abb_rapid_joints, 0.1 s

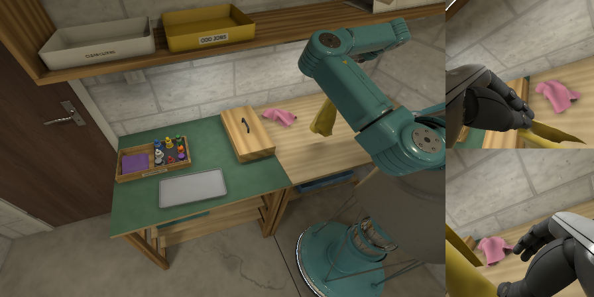R joints 60 54 -104 120 139 39 0, 433 -78 952, 23 89 -39, 97 -25 0, 44, tips 15 17 124, 21 76 125, 4 77 126. L joints 114 15 -94 103 74 -101 116, 479 44 1160, 3 -5 -100, -86 -51 0, 0, tips 13 -45 125, 22 -50 126, 3 -50 126. Torso joints 362. Base. Camera -122 677 1609, 65 -14 -75, -27 -96 -6
T_ROB_R: MoveAbsJ [59.9,54.2,-103.7,120.0,139.1,38.7,-0.2], vmax, fine, tool0;
T_ROB_R: g_MoveTo 44.1;
T_ROB_R: Set_thumb [14.9,17.4,124.4];
T_ROB_R: Set_index [21.1,76.5,125.4];
T_ROB_R: Set_middle [4.3,76.5,125.5];
T_ROB_L: MoveAbsJ [114.3,14.9,-93.8,102.9,74.0,-101.3,115.9], vmax, fine, tool0;
T_ROB_L: g_MoveTo 0.0;
T_ROB_L: Set_thumb [13.5,-44.8,124.9];
T_ROB_L: Set_index [21.9,-50.2,125.6];
T_ROB_L: Set_middle [3.3,-49.9,126.5];
Set_torso [362.3];
Set_base [0.0,0.0,0.0];

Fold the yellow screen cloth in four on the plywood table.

T_ROB_R: MoveAbsJ [59.5,52.7,-104.1,121.2,141.4,43.1,-2.5], vmax, fine, tool0;
T_ROB_R: g_MoveTo 44.6;
T_ROB_R: Set_thumb [14.9,16.9,124.4];
T_ROB_R: Set_index [21.1,75.9,125.3];
T_ROB_R: Set_middle [4.2,77.3,125.6];
T_ROB_L: MoveAbsJ [117.0,12.7,-97.4,99.8,77.6,-101.0,120.6], vmax, fine, tool0;
T_ROB_L: Set_thumb [17.6,-70.0,114.1];
T_ROB_L: Set_index [19.3,-31.5,117.1];
T_ROB_L: Set_middle [4.7,-40.2,120.5];
Set_base [0.0,0.2,0.0];
